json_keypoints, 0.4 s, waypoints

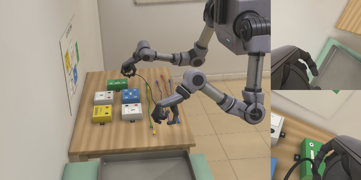R 505 -448 91, 0 0 -100, 83 -55 1, 0, tips 14 36 107, 22 56 110, 5 45 63, -12 42 56, -28 39 51. L 461 360 207, 21 38 -90, -96 24 -12, 10, tips 16 -29 108, 22 -64 110, 5 -44 74, -11 -40 66, -27 -38 60. Base. Camera 704 1511 918, -11 -90 -42, -99 14 -6
{"right": {"points": [504.9, -448.0, 211.1, 497.0, -442.8, 91.1, 513.7, -453.9, 91.2], "thumb": [13.8, 36.1, 107.5], "index": [21.7, 56.0, 109.9], "middle": [5.0, 44.7, 62.9], "ring": [-11.7, 41.9, 55.8], "little": [-27.6, 39.3, 51.3]}, "left": {"points": [436.7, 313.8, 315.3, 446.9, 363.6, 205.5, 476.1, 356.2, 209.1], "thumb": [15.6, -28.7, 108.5], "index": [22.4, -64.1, 109.7], "middle": [5.0, -43.9, 74.2], "ring": [-11.3, -39.9, 66.1], "little": [-27.0, -37.7, 59.9]}, "base": [0.0, 0.0, 0.000]}

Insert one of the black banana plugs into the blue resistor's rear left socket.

{"right": {"points": [550.0, -404.7, 222.2, 541.1, -354.9, 113.0, 559.7, -362.2, 110.0], "thumb": [18.2, 51.6, 99.5], "index": [20.7, 39.9, 98.6], "middle": [5.0, 44.9, 62.7], "ring": [-11.4, 41.1, 56.7], "little": [-27.2, 39.0, 51.7]}, "left": {"points": [436.5, 313.9, 315.2, 446.7, 363.6, 205.3, 475.9, 356.2, 208.9], "thumb": [15.5, -28.4, 107.7], "index": [22.5, -63.5, 109.7], "middle": [5.0, -43.7, 73.8], "ring": [-11.3, -39.9, 66.0], "little": [-26.7, -37.7, 59.7]}, "base": [-0.1, 0.0, 0.000]}
